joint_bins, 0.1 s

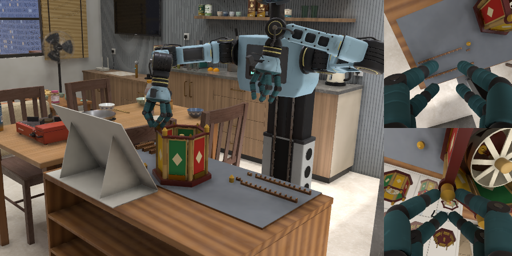R joints 84 38 -84 88 78 -80 -59, 574 -152 210, 22 8 -97, -33 94 0, 18, tips 18 -17 131, 19 17 131, -19 8 131, -19 -8 131. L joints 101 60 -79 124 99 -96 135, 409 187 333, 16 -6 -98, -35 -94 0, 24, tips 19 20 131, 19 -20 131, -19 -20 131, -19 20 131. Torso joints 790. Base. Camera 1582 962 590, -71 -66 -25, -68 73 2

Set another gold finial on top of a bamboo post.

131 124 127 122 133 123 125 72 128 127 128 128 128 128 128 132 128 128 124 128 128 128 128 128 128 128 128 54 128 128 128 128 128 128 128 128 128 128 128 128 128 128 128 128
